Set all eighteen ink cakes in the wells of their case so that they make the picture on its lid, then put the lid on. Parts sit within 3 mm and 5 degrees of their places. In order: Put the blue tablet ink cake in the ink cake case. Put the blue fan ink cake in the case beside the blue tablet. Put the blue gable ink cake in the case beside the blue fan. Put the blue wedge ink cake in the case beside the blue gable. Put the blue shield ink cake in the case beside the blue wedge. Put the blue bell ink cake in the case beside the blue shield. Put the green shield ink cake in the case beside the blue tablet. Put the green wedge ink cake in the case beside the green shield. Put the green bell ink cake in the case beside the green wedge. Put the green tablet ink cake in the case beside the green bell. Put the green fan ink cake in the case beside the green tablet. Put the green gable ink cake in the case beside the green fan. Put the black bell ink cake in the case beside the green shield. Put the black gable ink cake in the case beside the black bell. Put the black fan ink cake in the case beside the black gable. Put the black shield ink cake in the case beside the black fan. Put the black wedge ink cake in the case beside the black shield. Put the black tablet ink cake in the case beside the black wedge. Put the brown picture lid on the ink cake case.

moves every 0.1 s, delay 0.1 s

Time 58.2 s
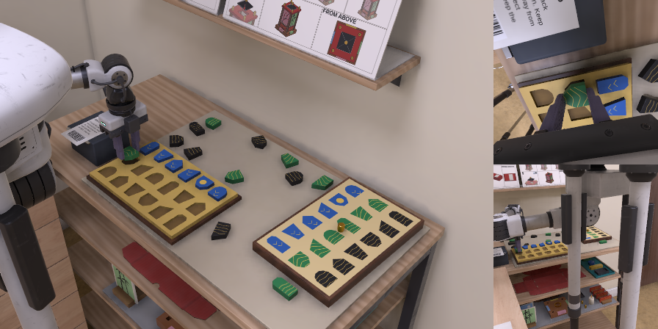C537 R425716547499600500570500572037e345655507

R500504500
R500506500
R500505500
R500505500
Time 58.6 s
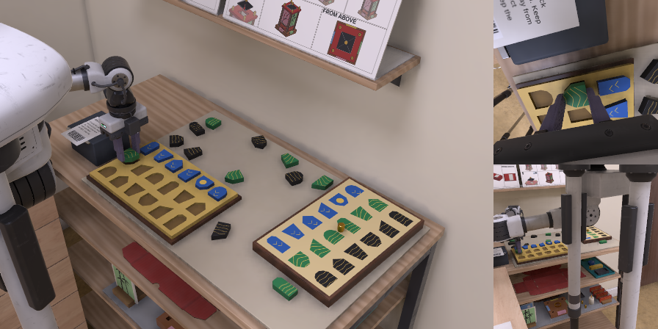C537 R425717547499600500570500572037e345656506

R501505500
R501506500
R500505500
R500503500
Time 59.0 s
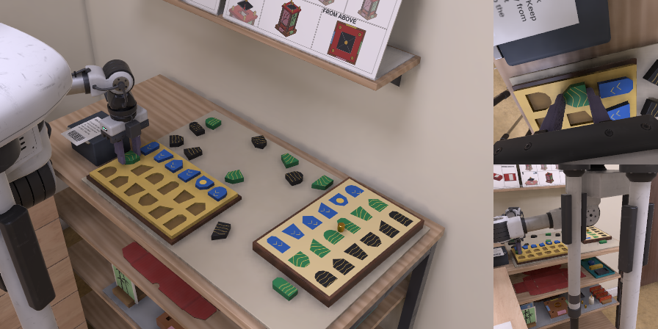C537 R425720547499600500570500572037e345657507

R500501500
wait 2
R500500500500500500514
R500500500500500500507
hold
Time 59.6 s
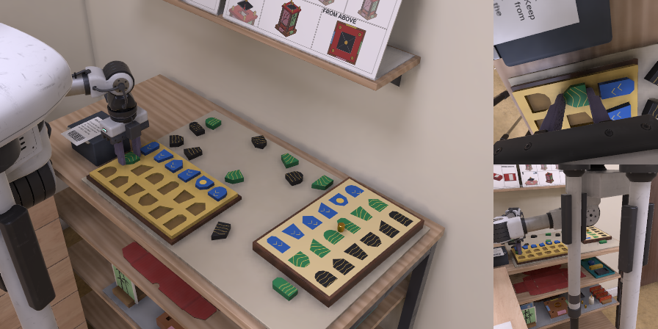C537 R425720547499600500570500572037e345658506

hold
hold
hold
hold
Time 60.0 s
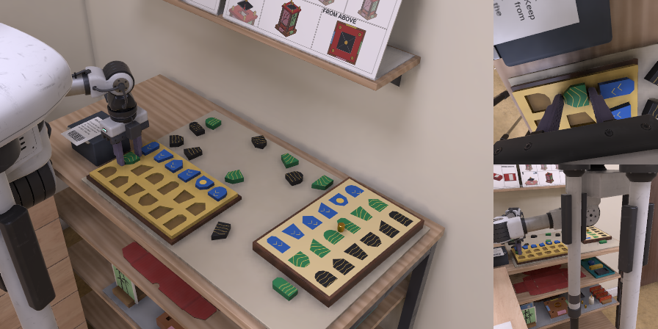C537 R425720547499600500570500572044e345658506

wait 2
R500493500e499494500
R501487500e500491501
R506488499500498500500e504493504
R515495497500495500500e509498508
R530498495500489500500e520499516
